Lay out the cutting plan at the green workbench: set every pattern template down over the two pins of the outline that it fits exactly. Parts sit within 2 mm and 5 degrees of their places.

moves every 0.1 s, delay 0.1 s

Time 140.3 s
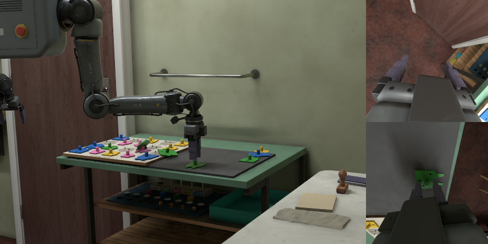C510 R509622745500600500463500407030e419567740 L296602873501591542600500497094e280566767

R500513501
R500507500
hold
R500501500
hold
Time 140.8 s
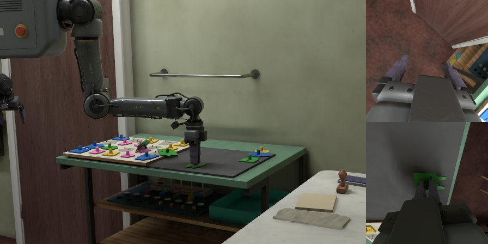C510 R509627745500600500463500407013e419567741 L296602873501591542600500497094e280566767

hold
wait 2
R499492501
R497483505500498500500
R490475519500485500500
R482473535500471500500
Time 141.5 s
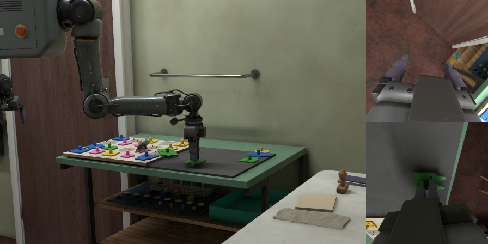C510 R508622747500600500467500406012e418567740 L296602873501591542600500497094e280566767

R474482548500462501500
R470493555500458501500
R469499559501457500500
R469500559501458500500
R469500559500458501500
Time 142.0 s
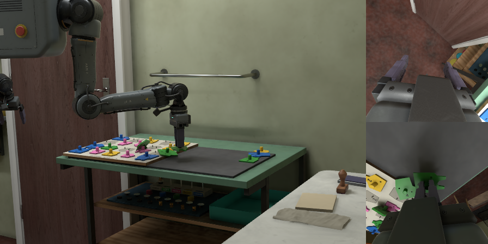C510 R492615774500600500540500408012e410567739 L296602873501591542600500497094e280566767

R469500559500457501500
R470500559501457500500
R469500559501458500500
R469500559501458500500
R469500559501458501500
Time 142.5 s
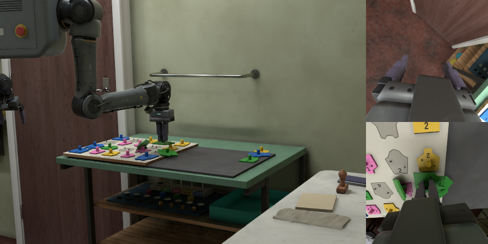C510 R474615806500600499594499466012e410567742 L296602873501591542600500497094e280566767

R470500560500457501500
R470500559500458500500
R469500558501458500500
R469500558501458501500
R469500559500458501500
